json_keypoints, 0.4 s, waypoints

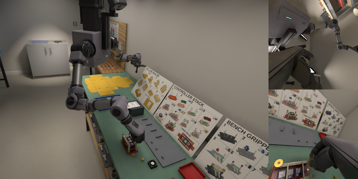R 537 -459 88, 0 0 -100, 99 12 0, 6, tips 12 37 124, 22 59 125, 5 56 125, -12 41 57, -27 38 52. L 359 107 349, 74 -64 18, 66 65 -39, 96, tips 15 12 123, 26 -105 124, 5 -106 125, -16 -106 122, -40 -102 103. Base. Camera 694 -1106 727, -26 86 -44, 95 32 7
{"right": {"points": [537.3, -458.2, 207.9, 524.7, -460.1, 87.9, 550.3, -457.0, 88.0], "thumb": [12.0, 36.8, 123.8], "index": [21.6, 59.4, 124.9], "middle": [5.0, 55.8, 124.8], "ring": [-11.6, 40.9, 57.0], "little": [-27.3, 38.3, 52.4]}, "left": {"points": [269.4, 184.1, 326.8, 396.6, 144.5, 326.1, 320.6, 69.4, 371.3], "thumb": [15.1, 12.0, 123.1], "index": [25.9, -105.5, 124.4], "middle": [5.0, -106.2, 125.3], "ring": [-16.1, -106.3, 121.7], "little": [-39.7, -102.1, 103.2]}, "base": [0.0, 0.0, 0.000]}

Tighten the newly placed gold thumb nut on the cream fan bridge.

{"right": {"points": [538.4, -456.0, 207.6, 529.7, -452.1, 87.5, 547.6, -461.0, 87.6], "thumb": [20.1, 61.8, 113.8], "index": [20.6, 47.1, 120.0], "middle": [5.0, 47.0, 120.7], "ring": [-11.6, 43.0, 55.7], "little": [-27.4, 39.6, 50.7]}, "left": {"points": [269.4, 184.4, 326.9, 396.6, 144.9, 326.2, 320.6, 69.7, 371.4], "thumb": [15.0, 12.0, 123.1], "index": [25.9, -105.4, 124.4]}, "base": [-0.1, 0.0, 0.000]}
